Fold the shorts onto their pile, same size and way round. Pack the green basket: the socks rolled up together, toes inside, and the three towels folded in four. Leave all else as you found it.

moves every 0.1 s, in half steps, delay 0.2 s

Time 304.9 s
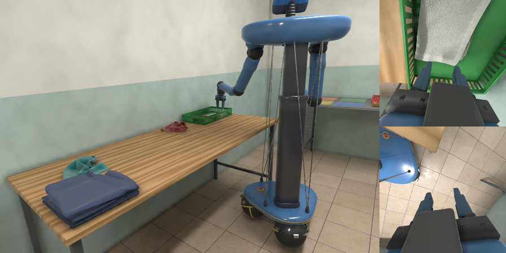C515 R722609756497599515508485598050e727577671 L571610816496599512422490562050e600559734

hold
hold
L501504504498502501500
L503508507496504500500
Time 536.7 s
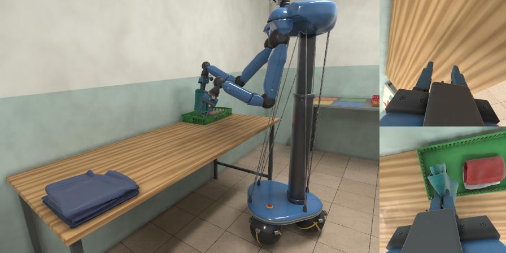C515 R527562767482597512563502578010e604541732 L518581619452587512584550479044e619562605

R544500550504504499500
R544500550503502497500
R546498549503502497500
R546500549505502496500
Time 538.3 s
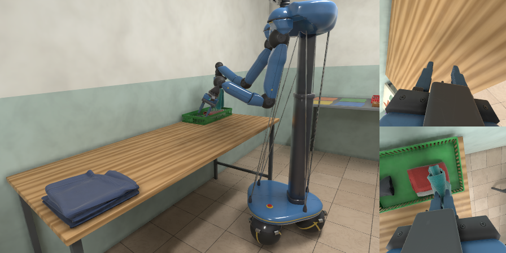C515 R566564810497596526566482573010e619545746 L518581619452587512584550479044e619562605

R531510525510502488500
R521510516507502491500
R512508508504502494500
R504502505503500497500
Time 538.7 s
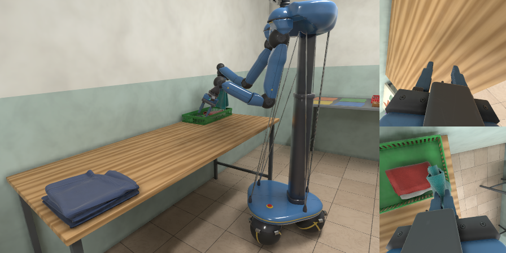C515 R576566818508594533564470571010e622546747 L518581619452587512584550479044e619562605

hold
hold
hold
hold
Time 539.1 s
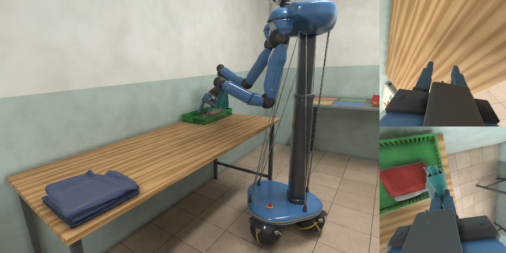C515 R577567819509593534564468570010e622546746 L518581619452587512584550479044e619562605

hold
hold
hold
hold
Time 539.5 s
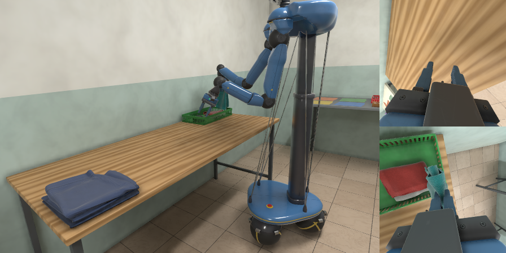C515 R577567819509593534564468570010e622546746 L518581619452587512584550479044e619562605

hold
hold
hold
hold
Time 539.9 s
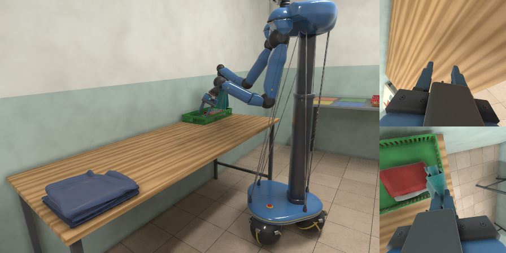C515 R577567819509593534564468570010e622546746 L518581619452587512584550479044e619562605

hold
R499504498505500496500
R497508497508500493500
R493512494510500492500
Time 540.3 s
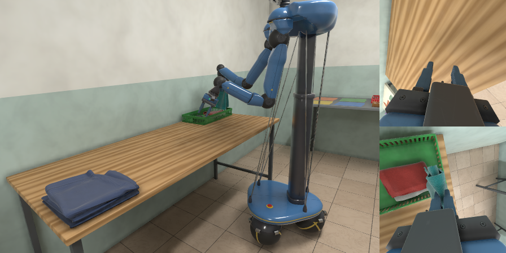C515 R577567819510593535564467570010e622546746 L518581619452587512584550479044e619562605

R492514490512502491500
R488514485511502489500
R483512483509500490500
R480510482506500493500
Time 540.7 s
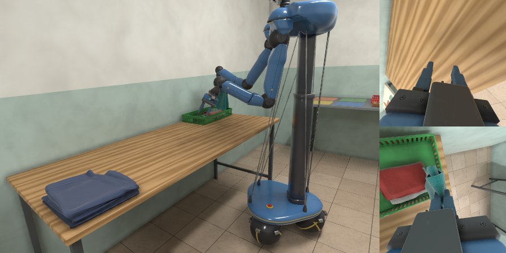C515 R575570817516590542562458567010e621547742 L518581619452587512584550479044e619562605

R480510480504502494500
R478512481504502494500
R477512479502500495500
R477512479502500495500
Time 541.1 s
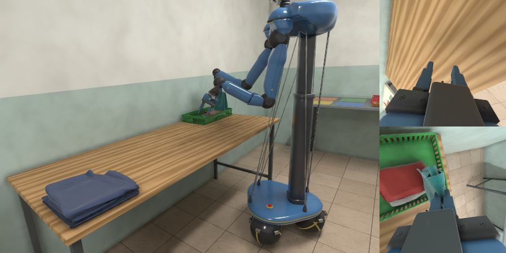C515 R571573813521587545560452564010e618547739 L518581619452587512584550479044e619562605

R480514482
R484512485501500497500
R486510486
R490508491
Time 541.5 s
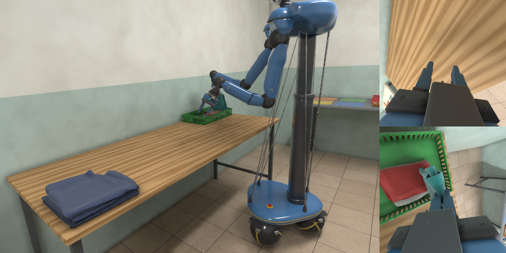C515 R566576809524585546558449563010e616546738 L518581619452587512584550479044e619562605

R493506494
hold
hold
hold
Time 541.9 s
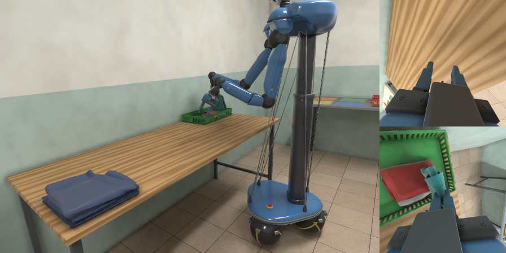C515 R564578807524585546558449564010e615546737 L518581619452587512584550479044e619562605

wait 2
R497500497501502497500
R493502492503502497500
R487506488
R484508485504500499500
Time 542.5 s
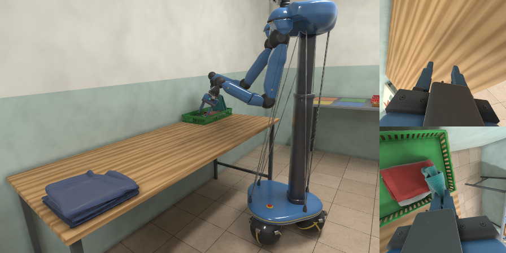C515 R564578807525585546558449563010e614546737 L518581619452587512584550479044e619562605

R483510483505500496500
R480514482
R480518482
R480522482502500499500
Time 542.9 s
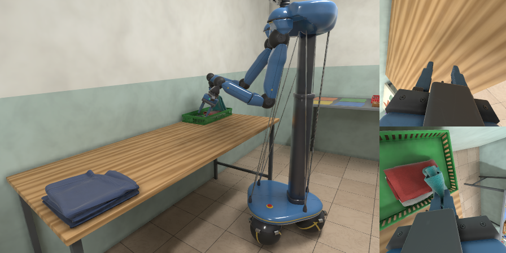C515 R560580803527583549557446561010e612545735 L518581619452587512584550479044e619562605

R483524483
R483524483502500499500
R483524483502500499500
R484524485
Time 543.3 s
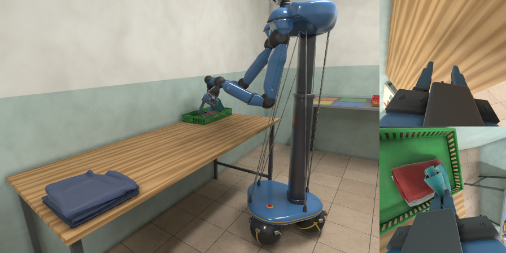C515 R556584800527583549557445561010e610545734 L518581619452587512584550479044e619562605

R484524485501500497500
R484524485
R484526485502500499500
R486528486502498499500
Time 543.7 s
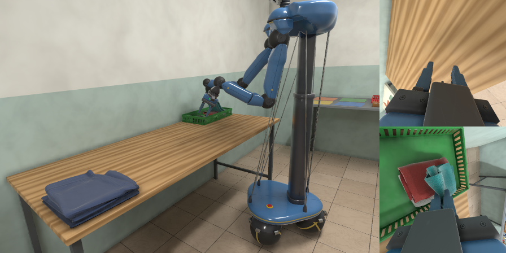C515 R552591796528582550556443560010e607543732 L518581619452587512584550479044e619562605

R486526486504498499500
R486526486
R487528488504500499500
R489528487504500499500
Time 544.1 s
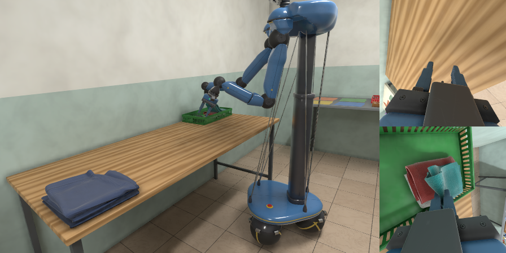C515 R549597792529581552556442560010e605541731 L518581619452587512584550479044e619562605

R489528487504500499500
R487528488504500500500
R489528487
R489528489503498501500
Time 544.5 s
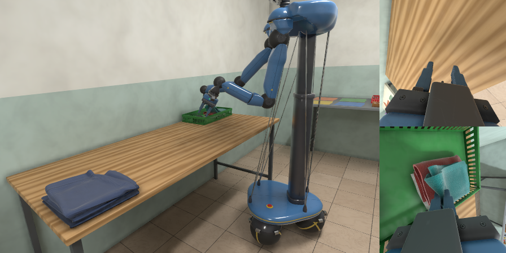C515 R546603790530579554555440558010e601539730 L518581619452587512584550479044e619562605

R491526493
R493522494502500499500
R493514494
R496508495
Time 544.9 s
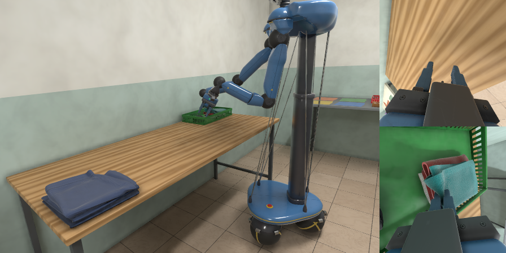C515 R544610788529578555555439557010e596535730 L518581619452587512584550479044e619562605

hold
R502500499
hold
hold
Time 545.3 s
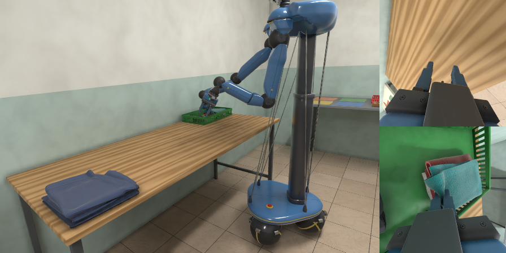C515 R543611787529578556555439557010e595533730 L518581619452587512584550479044e619562605

hold
R503500503500500500507
R504498505500500500515
R506496504
R506492504502500499522
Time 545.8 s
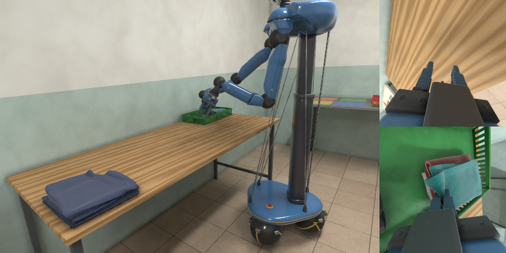C515 R543611787529578555555439557010e596534730 L518581619452587512584550479044e619562605

R501486497
R494480489
R489470476
R485462471
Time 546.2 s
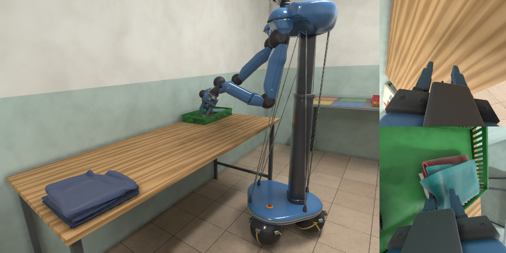C515 R544609787529578556555439557032e597536729 L518581619452587512584550479044e619562605

R490460478499500503500
R498464490495500504503
R507468502488498509500
R512468510484498514500
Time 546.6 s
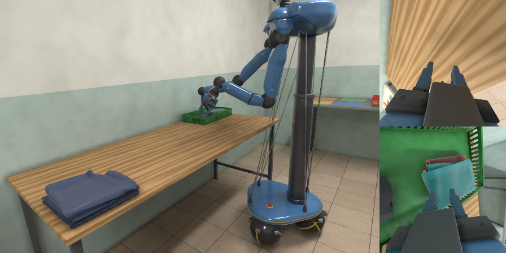C515 R541601782528578555556440557032e600539727 L517581618452587512584550479044e619562605

R516470515480498520500
R517472517478498521500
R517474517479496518500
R517474517481498518503
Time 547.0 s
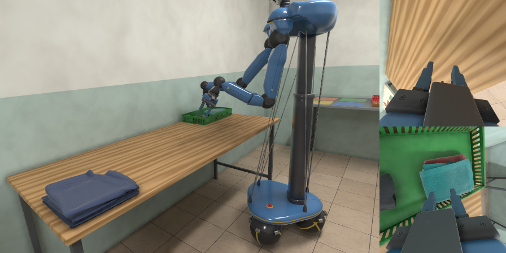C515 R544594785517588545561455565035e609545729 L518581619452587512584550479044e619562605

R519476516483498517500
R521478518485498516500
R520478520487498516500
R523478521486498514500
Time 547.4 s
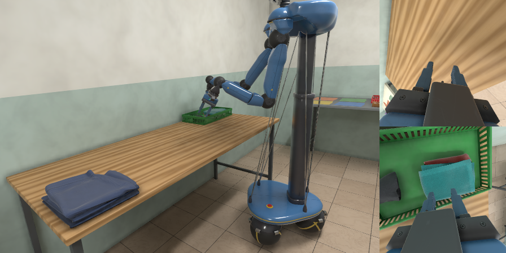C515 R548589788503595532564474572038e616548732 L518581619452587512584550479044e619562605

R524478523486498514500
R524480525486498514504
R526482524488498513500
R527482526488498513505
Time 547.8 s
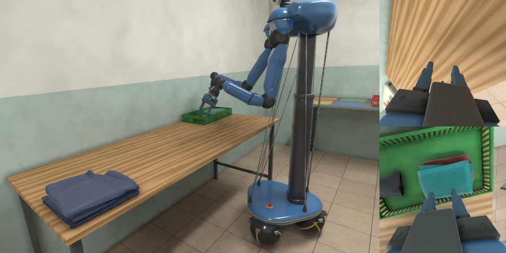C515 R552584792493597523565487575038e619549735 L518581619452587512584550479044e619562605

R528482528488498513500
R530482529488500513500
R533484531490500512500
R531484531490498512500
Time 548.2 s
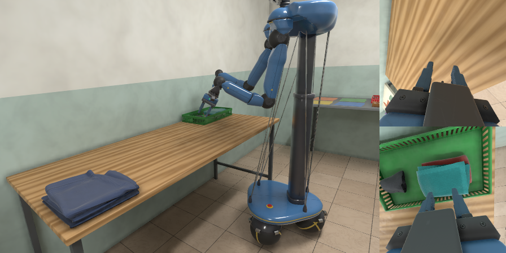C515 R559580799482598512564503576043e625550741 L518581619452587512584550479044e619562605

R528488528492498512500
R524490523493498509503
R516494515496500506500
R511496511499500503500
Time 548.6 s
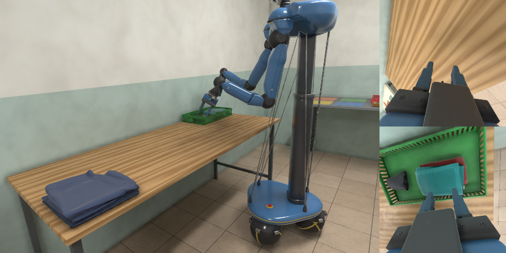C515 R565577806473596504563514576043e629549746 L518581619452587512584550479044e619562605

R506498504
hold
hold
hold
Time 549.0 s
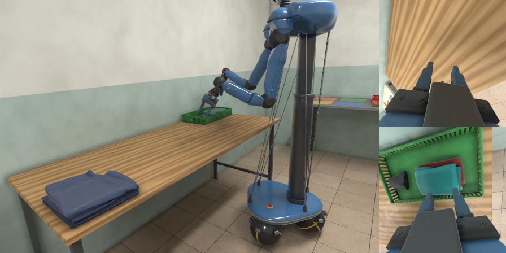C515 R567576808471596503562517576046e630549746 L518581619452587512584550479044e619562605

hold
R509496490501500502500
R520492480503498503503
R535490468505496502500
R542486459508496504505
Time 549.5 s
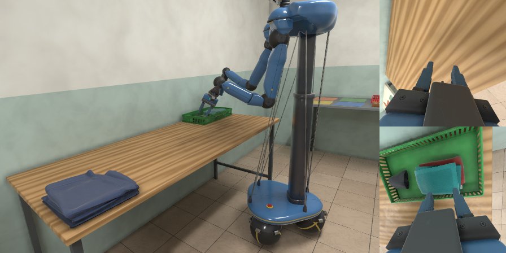C515 R569576806470595504562517577046e631551744 L517581619452587512584550479044e619562605

R547486448508496505500
R546486445510494505503
R537488450510494505500
R526492456510494505500
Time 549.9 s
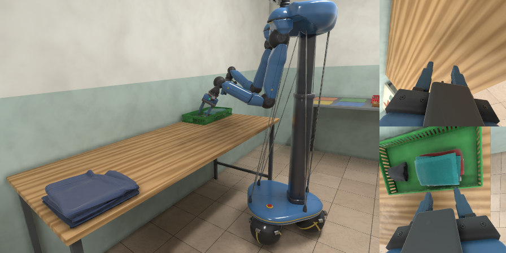C515 R579573795466594509558513580054e640557733 L518581619452587512584550479044e619562605

R512496464510494505500
R497498469510494503503
R486500469510494503500
R478502463510494505500
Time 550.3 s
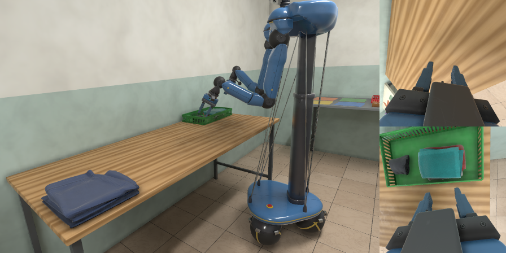C515 R582571786462591515554508584057e646560724 L518581619452587512584550479044e619562605

R469502456510494505500
R462502448510492503500
R455504442510492503500
R452506439508494504503
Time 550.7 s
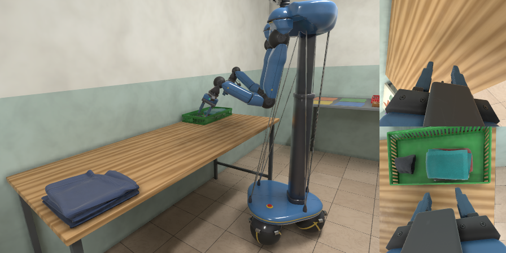C515 R576572777459589520550503587057e649562717 L518581619452587512584550479044e619562605

R456506444508494504500
R462506454508496504500
R471506468505498502500
R482504479
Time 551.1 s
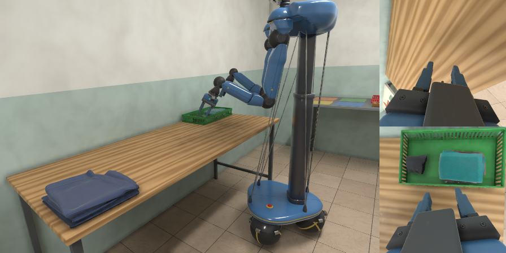C515 R566573765456586525546498589057e650562713 L518581619452587512584550479044e619562605

R492502490500498500500
R499500496
hold
hold
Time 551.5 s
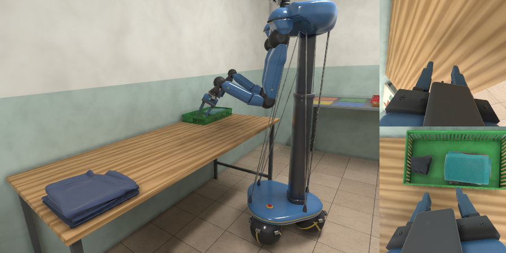C515 R564574762456586525545497589060e650562713 L518581619452587512584550479044e619562605

hold
hold
hold
hold
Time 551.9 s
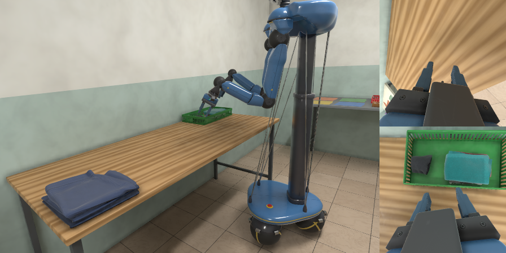C515 R564574762456586525545498589060e650562713 L518581619452587512584550479044e619562605

hold
hold
hold
hold
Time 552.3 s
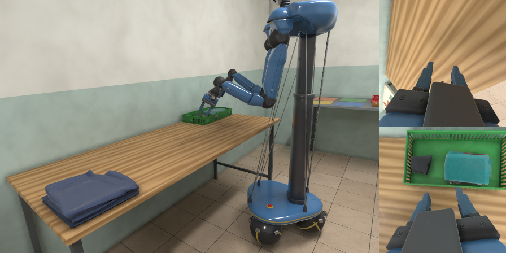C515 R564574762456586525545498589060e650562713 L518581619452587512584550479044e619562605

done
